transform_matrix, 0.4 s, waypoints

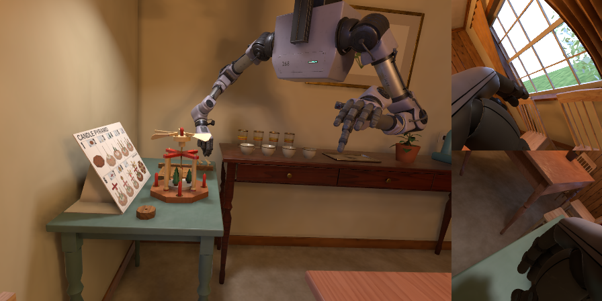R 217 -394 132, 4 -3 -100, 26 97 -2, 19, tips 15 30 124, 22 64 125, 5 64 125, -11 40 66, -27 38 59. L 388 334 342, 61 -1 -79, -77 -26 -58, 96, tips 15 12 123, 26 -105 124, 5 -106 125, -16 -106 122, -40 -102 103. Base. Camera 988 574 406, -67 -71 -20, -74 67 7
right matrix: -0.965 0.258 0.040 0.217 0.257 0.966 -0.028 -0.394 -0.046 -0.017 -0.999 0.132; gripper: 0.019; thumb: 0.015 0.030 0.124; index: 0.022 0.064 0.125; middle: 0.005 0.064 0.125; ring: -0.011 0.040 0.066; little: -0.027 0.038 0.059
left matrix: 0.199 -0.768 0.608 0.388 -0.965 -0.260 -0.012 0.334 0.168 -0.585 -0.794 0.342; gripper: 0.096; thumb: 0.015 0.012 0.123; index: 0.026 -0.105 0.124; middle: 0.005 -0.106 0.125; ring: -0.016 -0.106 0.122; little: -0.040 -0.102 0.103
base: 0.000 0.000 0.000

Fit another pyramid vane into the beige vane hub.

right matrix: -0.979 -0.196 0.050 0.176 -0.196 0.981 0.004 -0.437 -0.050 -0.006 -0.999 0.097; gripper: 0.018
left matrix: 0.199 -0.768 0.608 0.388 -0.966 -0.260 -0.012 0.333 0.168 -0.585 -0.794 0.342
